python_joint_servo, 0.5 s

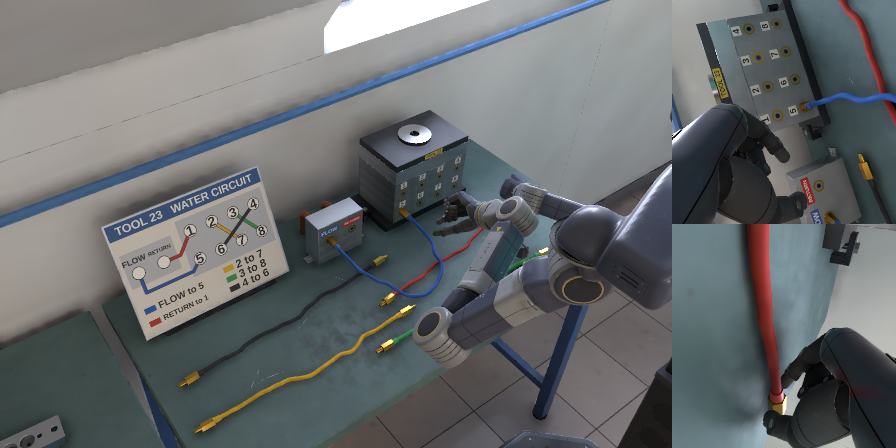R joints 23 23 -49 76 -38 -70 3, 563 -281 13, 5 -82 -58, 98 14 -11, 12, tips 15 29 125, 14 69 126, 6 43 74, -10 40 66, -22 40 59. L joints 43 44 -91 120 -5 -85 -11, 488 133 173, 58 58 -58, -64 76 12, 19, tips 15 -23 125, 15 -70 125, 6 -43 74, -10 -40 66, -21 -39 60. Torso joints 656. Base. Camera -323 1006 1220, 61 -43 -67, -58 -82 0
right.servo_j([0.398, 0.398, -0.852, 1.319, -0.671, -1.226, 0.061])
right.gripper.move(0.012)
right.move_thumb(0.015, 0.029, 0.125)
right.move_index(0.014, 0.069, 0.126)
right.move_middle(0.006, 0.043, 0.074)
right.move_ring(-0.010, 0.040, 0.066)
right.move_little(-0.022, 0.040, 0.059)
left.servo_j([0.753, 0.771, -1.588, 2.101, -0.087, -1.487, -0.189])
left.gripper.move(0.019)
left.move_thumb(0.015, -0.023, 0.125)
left.move_index(0.015, -0.070, 0.125)
left.move_middle(0.006, -0.043, 0.074)
left.move_ring(-0.010, -0.040, 0.066)
left.move_little(-0.021, -0.039, 0.060)
torso.move(0.656)
base.move(0.000, 0.000, 0.000)

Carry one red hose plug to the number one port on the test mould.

right.servo_j([0.397, 0.400, -0.851, 1.314, -0.666, -1.228, 0.060])
right.gripper.move(0.000)
right.move_thumb(0.015, 0.036, 0.125)
right.move_index(0.016, 0.059, 0.126)
left.servo_j([0.752, 0.772, -1.587, 2.101, -0.086, -1.488, -0.189])
left.move_little(-0.022, -0.039, 0.059)
